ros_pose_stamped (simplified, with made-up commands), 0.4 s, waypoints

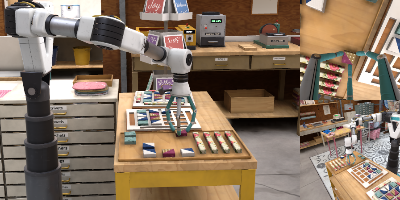R 616 -99 28, 0 0 -100, 7 100 0, 49, tips 0 -31 199, 27 16 199, -27 15 199. Base. Camera 659 -1818 605, -9 96 -25, 100 9 -1
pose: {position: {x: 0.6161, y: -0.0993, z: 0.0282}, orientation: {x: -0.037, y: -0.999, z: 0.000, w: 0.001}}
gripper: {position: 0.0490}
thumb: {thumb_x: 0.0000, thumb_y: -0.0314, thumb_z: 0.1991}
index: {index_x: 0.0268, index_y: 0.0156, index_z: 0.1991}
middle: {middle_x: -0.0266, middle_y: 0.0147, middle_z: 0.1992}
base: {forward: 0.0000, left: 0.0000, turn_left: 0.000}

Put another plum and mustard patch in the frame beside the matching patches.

pose: {position: {x: 0.6126, y: -0.0885, z: 0.0651}, orientation: {x: -0.037, y: -0.999, z: 0.000, w: 0.001}}
gripper: {position: 0.0340}
thumb: {thumb_x: 0.0000, thumb_y: -0.0254, thumb_z: 0.1983}
index: {index_x: 0.0191, index_y: 0.0109, index_z: 0.1974}
middle: {middle_x: -0.0189, middle_y: 0.0113, middle_z: 0.1976}
base: {forward: 0.0000, left: 0.0001, turn_left: 0.000}
